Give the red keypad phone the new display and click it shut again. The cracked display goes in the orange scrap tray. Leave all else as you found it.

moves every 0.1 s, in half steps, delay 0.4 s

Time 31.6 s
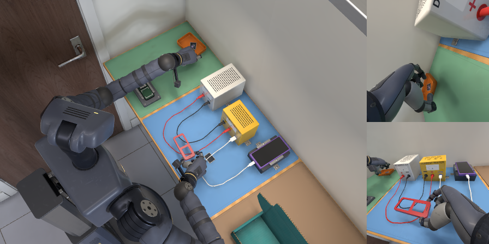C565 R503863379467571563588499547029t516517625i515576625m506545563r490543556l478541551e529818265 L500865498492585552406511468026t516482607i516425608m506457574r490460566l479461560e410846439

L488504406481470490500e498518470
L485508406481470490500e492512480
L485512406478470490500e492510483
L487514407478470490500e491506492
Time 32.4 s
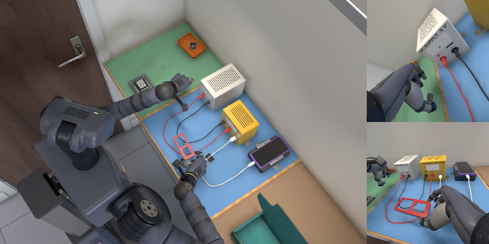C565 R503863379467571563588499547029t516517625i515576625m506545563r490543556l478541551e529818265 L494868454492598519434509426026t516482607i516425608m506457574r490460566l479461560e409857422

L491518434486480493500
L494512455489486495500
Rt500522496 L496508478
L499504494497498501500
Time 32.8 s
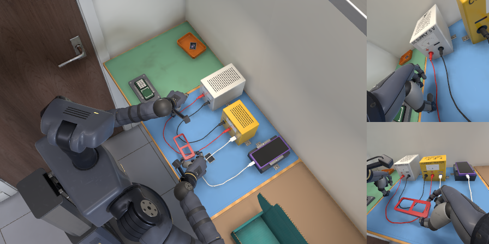C565 R503863379467571563588499547029t516517625i515576625m506545563r490543556l478541551e529818265 L491872435498600505451503413026t516482607i516425608m506457574r490460566l479461560e407860415

hold
hold
Rt502522495
hold
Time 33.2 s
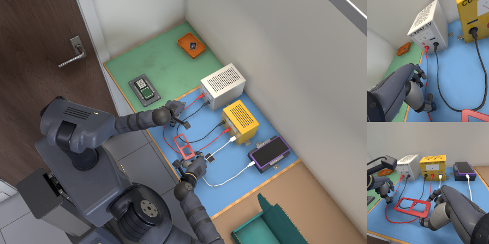C565 R503863379467571563588499547029t515517625i515576625m506545563r490543556l478541551e529818265 L490874429500600500457500410026t516482607i516425608m506457574r490460566l479461560e407862410

hold
B500500496
B500500485
B500500470
L502498497 B500500455
R501500496 B500500443
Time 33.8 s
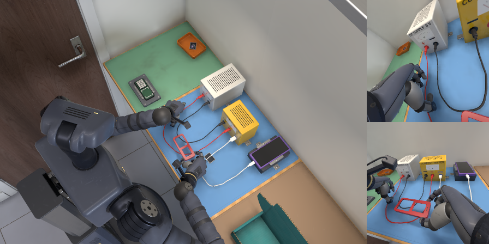C565 R503863379467571563588499547028t514517624i515576625m506545563r490543556l478541551e529818265 L490874429500600500457500410026t516482607i516425608m506457574r490460566l479461560e407862410

B500500434
B500500429
R500500500t503522496 B500500428
B500500430
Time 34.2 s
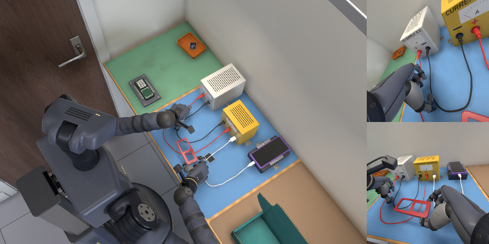C565 R506863372472571565592499540028t514517624i515576625m506545563r490543556l478541551e524818256 L497874423500600500450500413026t516482607i516425608m506457574r490460566l479461560e413862410

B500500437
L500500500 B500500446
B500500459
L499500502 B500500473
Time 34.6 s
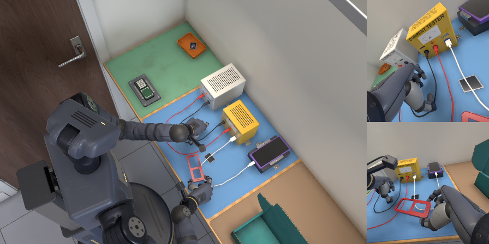C565 R512863352486571569598499520028t515517624i515576625m506545563r490543556l478541551e505818235 L514874404500600500434500425026t516482607i516425608m506457574r490460566l479461560e429862409

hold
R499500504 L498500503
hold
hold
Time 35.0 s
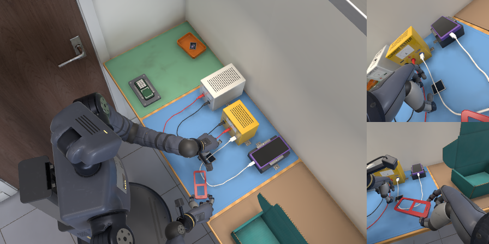C565 R514863336498571571600499504029t515517624i515576625m506545563r490543556l478541551e488818222 L524874386500600500422500437026t516482607i516425608m506457574r490460566l479461560e441862405

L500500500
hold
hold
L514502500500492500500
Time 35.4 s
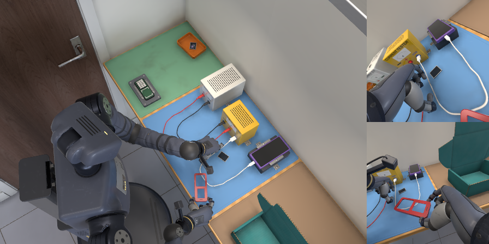C565 R514863335499571571600499502029t515517624i515576625m506545563r490543556l478541551e486818220 L525874384500600500421500439026t516482607i516425608m506457574r490460566l479461560e442862405

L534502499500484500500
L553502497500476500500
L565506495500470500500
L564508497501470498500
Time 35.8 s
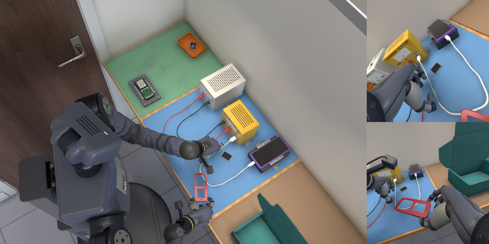C565 R514863335499571571600499502029t515517624i515576625m506545563r490543556l478541551e486818221 L525874385500600500421500439026t516482607i516425608m506457574r490460566l479461560e442862405

L554512498501474498500e552476484
L534520503500484500500e535482509
L516528508500492500500e512494515
L504530508
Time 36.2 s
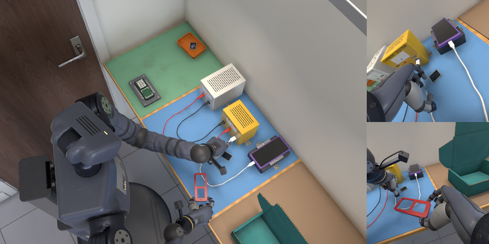C565 R514863335499571571600499502029t515517624i515576625m506545563r490543556l478541551e486818221 L535875384499600500432499426026t516482607i516425608m506457574r490460566l479461560e452859398

L500524507
hold
L499504502
hold
